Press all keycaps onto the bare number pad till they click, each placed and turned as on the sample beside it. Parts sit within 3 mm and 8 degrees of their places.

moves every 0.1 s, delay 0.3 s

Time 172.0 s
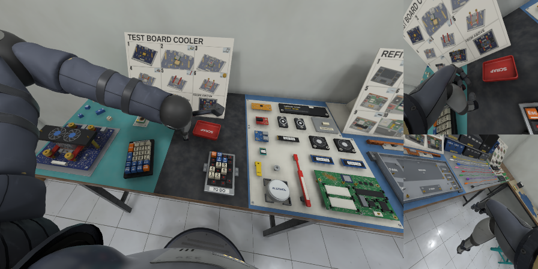C551 R676581221500600500592500538096t515488623i521606624m504606625r487607622l472604602e595547157 L484605344500600500520500402012t517473606i518436607m507457573r490460565l479461559e414531323

L459505536501486500500e485507491
L467508529500489500500e489507494
L477510521500492501500
L486509513501494501500
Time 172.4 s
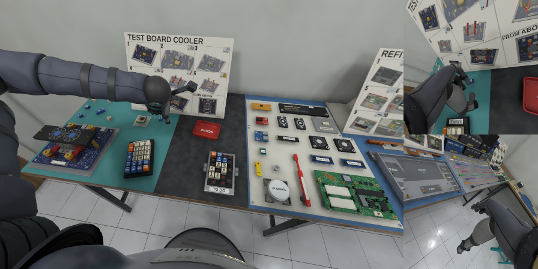C551 R676580221500600500592500538096t515488623i521606624m504606625r487607622l472604602e595547157 L464606361500600500542500409012t517472606i517434608m507457574r490460566l479461559e401533316

L494506506
L498502502
L500500500500500500500
hold
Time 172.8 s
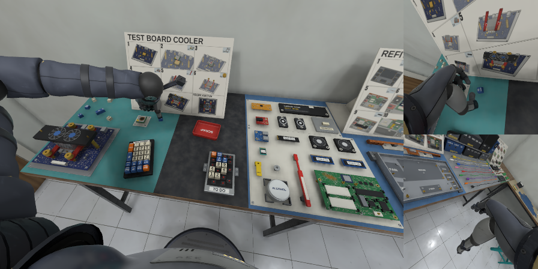C551 R675581221500600500592500538096t515488623i521606624m504606625r487607622l472604602e595547157 L455609369500600500552500415012t517472606i517434608m507457574r490460566l479461559e398536315

hold
L500500500
L500501500
L501508501
L503516502500501500500
L504521502
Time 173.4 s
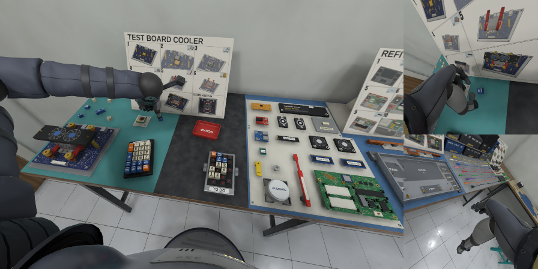C551 R675581221500600500592500538096t515488623i521606624m504606625r487607622l472604602e595547157 L455610370500600500552500415012t517472606i517434608m507457574r490460566l479461559e398536315

L503521502
L501515501
L500509500t500496500i500504500
Lt501495500i501505500e502499501
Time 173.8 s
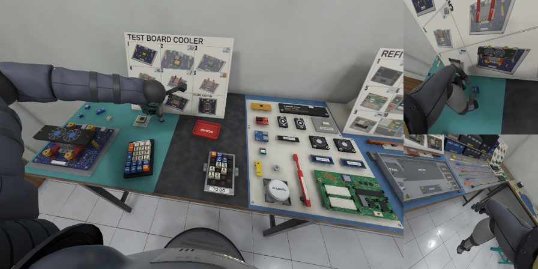C551 R675581221500600500592500538096t515488623i521606624m504606625r487607622l472604602e595547157 L456617370500600500551500414012t517472606i517434608m507457574r490460566l479461559e400539317

L500502500i501505500
Li501505500
Lt500502500i500501500
Lt500501499i500502499m500500499r500500499l500500499
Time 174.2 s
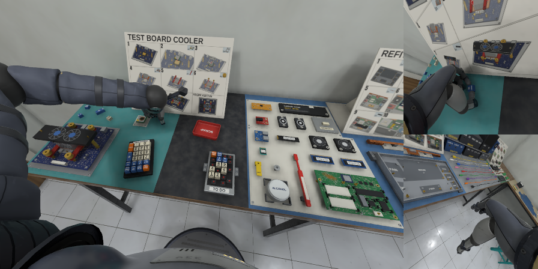C551 R675580221500600500592500538096t515488623i521606624m504606625r487607622l472604602e595547157 L456620371500600500552500414006t518469607i518438608m507457574r490460566l479461559e401541318

Lt499499498i500503498m500500497r500500497l501500497
Lt500498498
Lt500496499i501504498m500500497r500500497l501500497
Lm500500497r500500497l500500498
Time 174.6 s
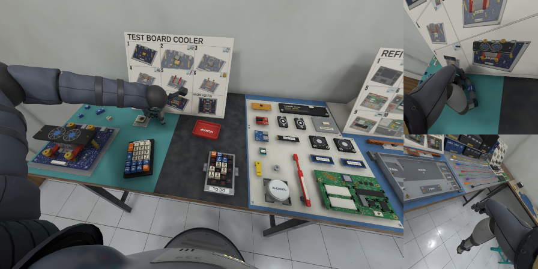C551 R675580221500600500592500538096t515488623i521606624m504606625r487607622l472604602e595547157 L456620371500600500552500414006t518469606i518440608m507457573r490460566l479461559e401541318

L499496500m500500497l500500498
L500491500500501500500m500500497r500500497l500499498
L501483499500505500500m500500497
L503476497500510500500
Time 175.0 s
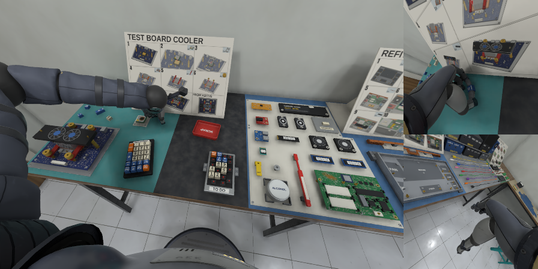C551 R675580221500600500592500538096t515488623i521606624m504606625r487607622l472604602e595547157 L456620370500600500552500414005t518468606i518440608m507457569r491460562l479461555e401541318

L509472492500518500500m500499498r499499498l500499499e487485488
L519473486500527500500e486486487
L529481479500533500500e490491490
L537490473500536500500e494495494
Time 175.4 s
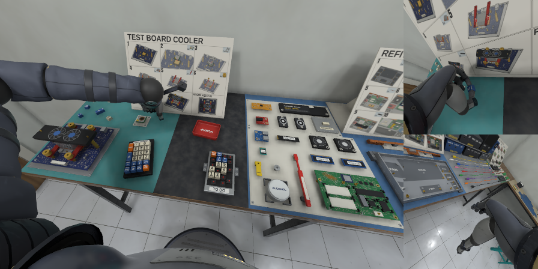C551 R675580221500600500592500538096t515488623i521606624m504606625r487607622l472604602e595547157 L457612370500600500542500409005t518468606i518440608m507457566r491460559l479460554e398538315

L541496471500538500500r500498499l500500499e498497498
L542499470499538499500e502498501
L542500470499538499500e504497503
L541500470500538499500e507497505
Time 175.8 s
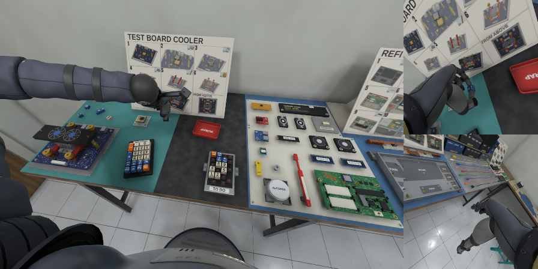C551 R675580221500600500592500538096t515488623i521606624m504606625r487607622l472604602e595547157 L470605360499600500493500400005t518468606i518440608m507456565r490459558l478459553e394534312

L541500470500538499500e513496508
L542500470499538500500
L542501470499538500500
L542501470500537499500
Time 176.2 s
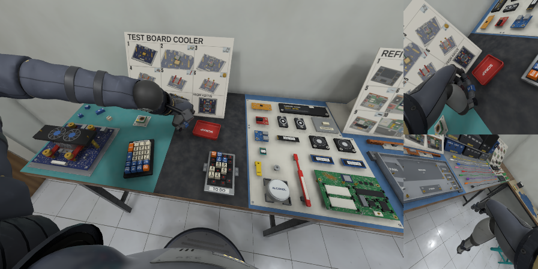C551 R675580221500600500592500538096t515488623i521606624m504606625r487607622l472604602e595547157 L488604347500600500441500420005t518468606i518440608m507456565r490457557l478459552e397532313

L541503471500537499500
L539505472499536499500e535498517
L533508477499531499500
L526511482500526500500
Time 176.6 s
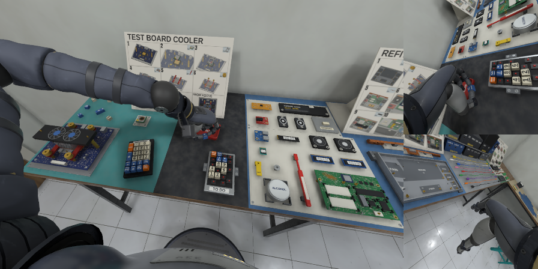C551 R675580221500600500592500538096t515488623i521606624m504606625r487607622l472604602e595547157 L506605334500600501407500464005t518468606i518440608m507456565r490457557l478459552e406529318

L518511487500519500500
L512509491500513499500
L505505495500507499500
L501502498
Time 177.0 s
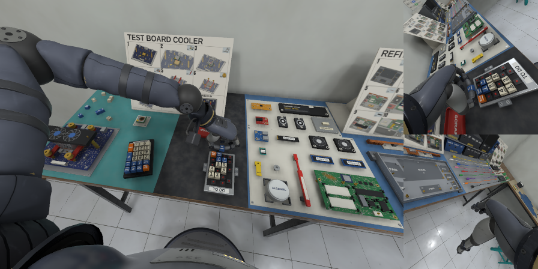C551 R675581221500600500592500538096t515488623i521606624m504606625r487607622l472604602e595547157 L519609324499600500400499507005t518468606i518440608m507456565r490457557l478459552e419532325

hold
hold
hold
L499502499500494500500
L499504499500490500500
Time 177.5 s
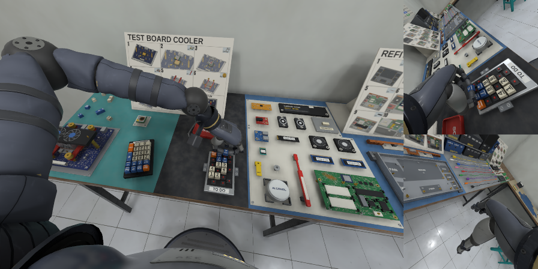C551 R675581221500600500592500538096t515488623i521606624m504606625r487607622l472604602e595547157 L521610322500600500401500515005t518468606i518440608m507456565r490457557l478459552e423536327

L499505499500493501500e504489499
L499506500
L500504500500499500500
L500502500t500498499i500504499
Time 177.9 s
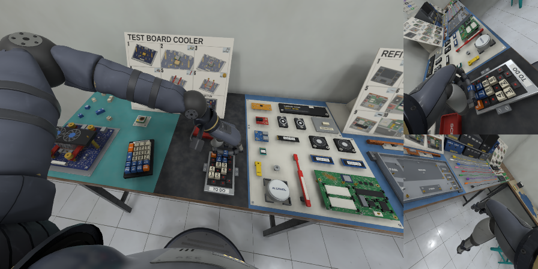C551 R675581221500600500592500538096t515488623i521606624m504606625r487607622l472604602e595547157 L521612322500600500400500507005t518468606i518440608m507456565r490457557l478459552e423534327

Lt500499500i500501500
Lt500501500i500499500
L500497500t500502500i500498499
L498494500500500502500t500504500i500496499
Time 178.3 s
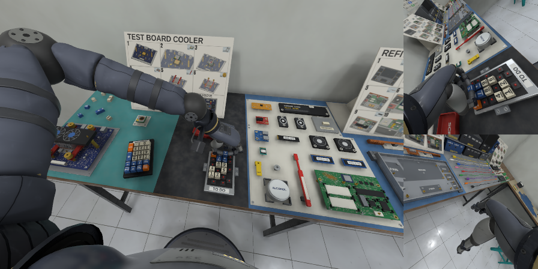C551 R675580221500600500592500538096t515488623i521606624m504606625r487607622l472604602e595547157 L521613322500600500400500505005t518468606i518440608m507456565r490457557l478459552e424533327

L486492502500500509500t500505500i500495500
L477493503501500515500t499510501i499489500m500501504r500500502l501502502
L482495502501500511500m500500506r500503504l501502505
Lt499505500i499494500m500500506r500501504
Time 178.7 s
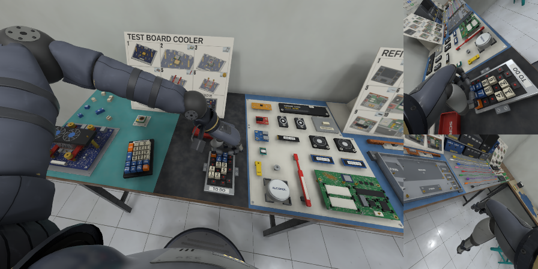C551 R675580221500600500592500538096t515488623i521606624m504606625r487607622l472604602e595547157 L520611322497600500400497505010t518471606i518437608m507456565r490457557l478459552e424532326

Lm500500505
Lr500500502l500500502
Lm500500502r500500502
L500500500r500500502l500500502
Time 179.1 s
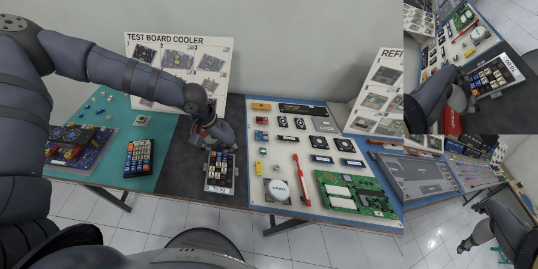C551 R675580221500600500592500538096t515488623i521606624m504606625r487607622l472604602e595547157 L513609323485599501401485505023t517480607i517427608m507456572r490459562l479461556e424528325

Lr500500502
Ll501500502
L500501500m500500501r500501501
L500504500500501501500r500501501
L500508500r500501501
L500511500
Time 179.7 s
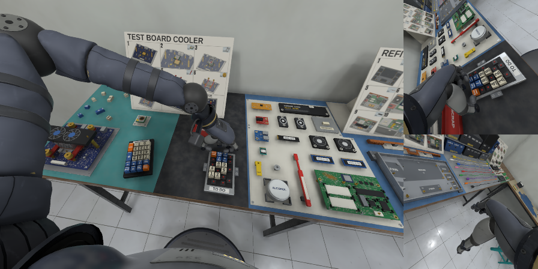C551 R675580221500600500592500538096t515488623i521606624m504606625r487607622l472604602e595547157 L514610323485599501401485505023t517479607i517427608m507456574r490459565l479461560e424528325

L499512500
L497515500e503504502
L496518500i499497503
L495517501i498495505
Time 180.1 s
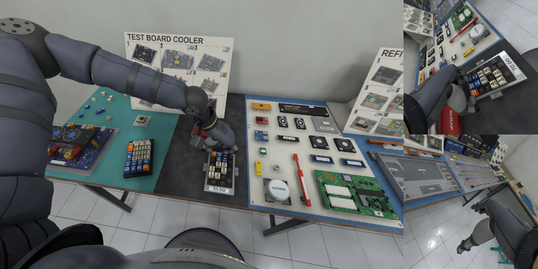C551 R675580221500600500592500538096t515488623i521606624m504606625r487607622l472604602e595547158 L514612323485599501401485506022t517479607i517429606m507456574r490460566l479461560e425529326

Li498494507
Li498492509
Li497491510
L494512500i497490510
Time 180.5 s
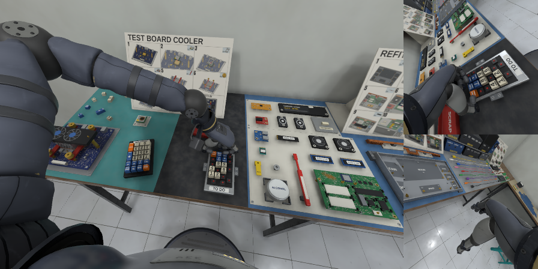C551 R675581221500600500592500538096t515488623i521606624m504606625r487607622l472604602e595547158 L515614324487599501401487506021t517479607i518431602m507456574r490460566l479461560e424530327

L495502500i497489510
L497491501499500503500t500495500i498498507
L502487503499501495500i500504502
L503484506499501487500t500495500i501505498
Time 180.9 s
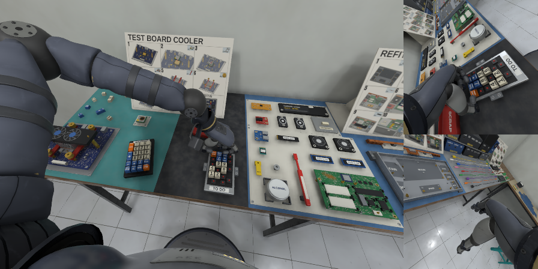C551 R676581221500600500592500538096t515488623i521606624m504606625r487607622l472604602e595547158 L514613324487599501401487506022t517479607i517430605m507456574r490460566l479461560e424530327

L486486510500502489500t500497500i501504497e467512490
L466489516500504495500i501503498e459509484
L450494521500505499500
L443497525500506500500t500502499
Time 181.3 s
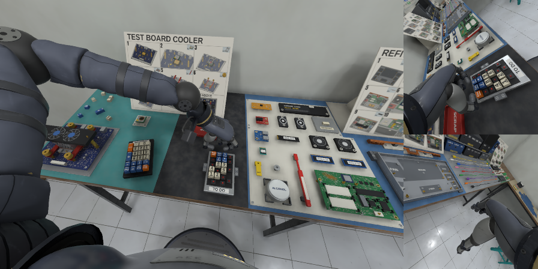C551 R675580221500600500592500538096t515488623i521606624m504606625r487607622l472604602e595547157 L514607325498600500400498507016t517474607i517431609m507456574r490460566l479461560e418532324

L439499526500506501500t500500499i500503499m500500498r500500499l500499498e459517474
L439500526500506501500t501499500i500501500m499500500r500500501l500499500e465512474
L439500526500506500500t500499500i500502500r500499500l500500499e472510476
L439501526500506500500t501499500i500499500m500500501r500500501l500500501e478508479
